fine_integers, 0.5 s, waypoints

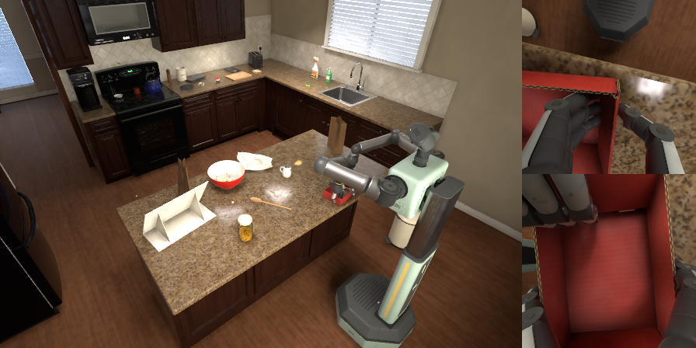R 507 -52 942, -4 33 -94, 100 10 -1, 126, tips 0 -94 132, 23 85 140, 0 89 137, -23 101 130. L 457 63 948, 1 -6 -100, -11 99 -6, 19, tips 0 19 145, 23 -17 147, 0 -18 147, -23 -17 147. Base. Camera -435 1450 2303, 63 -51 -59, -63 -78 0
50675,-5201,94172,-19276,-21173,-3239,12610,0,-9429,13213,2303,8482,13991,0,8904,13657,-2303,10084,12974,45702,6342,94800,-1782,31273,-978,1860,0,1876,14502,2303,-1742,14674,0,-1754,14688,-2303,-1745,14669,0,0,0

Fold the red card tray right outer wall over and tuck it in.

50625,-5336,93399,-19319,-21153,-3348,12610,0,-8792,13672,2303,8351,14033,0,8787,13735,-2303,9785,13228,45736,6611,93648,-1772,31314,-67,430,0,1812,14455,2303,-1442,14661,0,-1537,14680,-2303,-1563,14672,1,3,3
